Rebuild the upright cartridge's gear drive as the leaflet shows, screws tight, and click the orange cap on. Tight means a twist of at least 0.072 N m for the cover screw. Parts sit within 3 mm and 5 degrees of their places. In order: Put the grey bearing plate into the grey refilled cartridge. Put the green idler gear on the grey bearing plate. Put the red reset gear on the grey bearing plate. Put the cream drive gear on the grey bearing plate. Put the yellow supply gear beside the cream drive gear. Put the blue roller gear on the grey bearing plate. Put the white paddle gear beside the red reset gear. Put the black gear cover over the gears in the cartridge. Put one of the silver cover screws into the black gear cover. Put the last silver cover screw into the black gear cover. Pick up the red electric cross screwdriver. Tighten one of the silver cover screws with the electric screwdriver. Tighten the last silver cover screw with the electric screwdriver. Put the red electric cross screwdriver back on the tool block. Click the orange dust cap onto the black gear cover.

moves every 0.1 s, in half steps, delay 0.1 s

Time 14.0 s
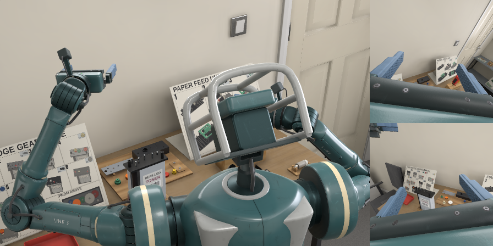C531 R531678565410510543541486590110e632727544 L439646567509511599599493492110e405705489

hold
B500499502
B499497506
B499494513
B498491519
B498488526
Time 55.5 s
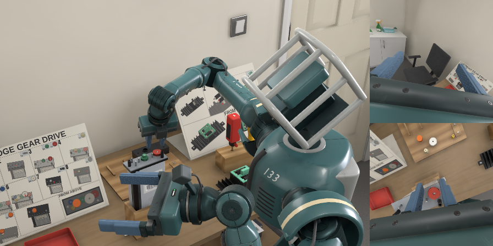C531 R478724592487593533592500539033e525683636 L470646427402511519518493598110e544705386

R472522568504462503500
R474532564504462503497
R475542557504460503500
R474548554504460503500
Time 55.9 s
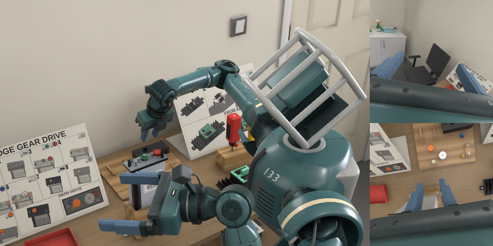C531 R471729607475592529576500565030e539690643 L470646427402511519518493598110e544705386

R478554547504460503500
R479560543504462503500
R482564536502462504500
R484566530502460504500
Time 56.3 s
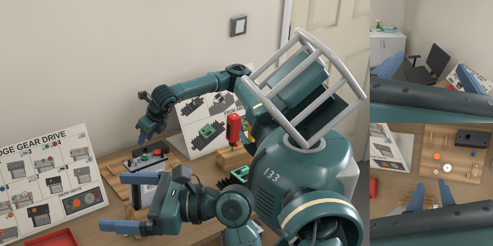C531 R467739616466591524558499582030e547694645 L470646427402511519518493598110e544705386

R487570526503460506500
R489572522501460506497
R490574515500462504500
R491574511500462504500
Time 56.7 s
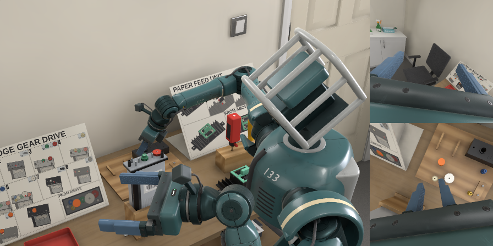C531 R464756622457589513529500596027e555696647 L470646427402511519518493598110e544705386

R493576507500460504500
R497576504501460506500
R498574500500464504500
R498568500500470504500
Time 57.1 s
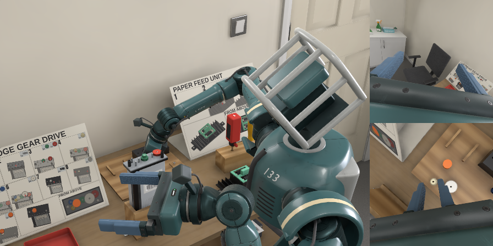C531 R463772623452588501501500600027e554697646 L470646427402511519518493598110e544705386

R498550498500478504500
R500530500500488502500
R500514500
hold
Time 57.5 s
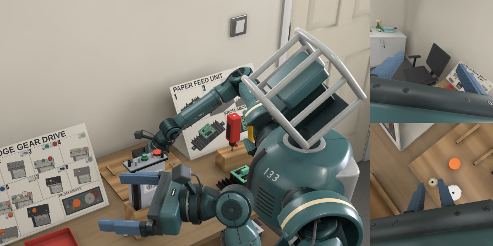C531 R462781623451587494487499599027e552697646 L470646427402511519518493598110e544705386

hold
hold
R496504498
R490510499
R486520500
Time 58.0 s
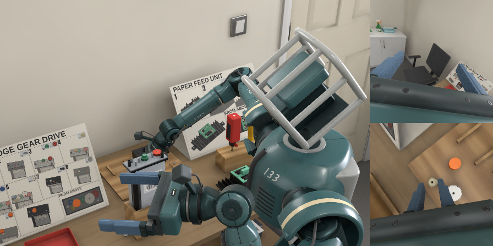C531 R462782623451587494487499599027e550697646 L470646427402511519518493598110e544705386

R484524500
R490526497
R496522498
R500516500
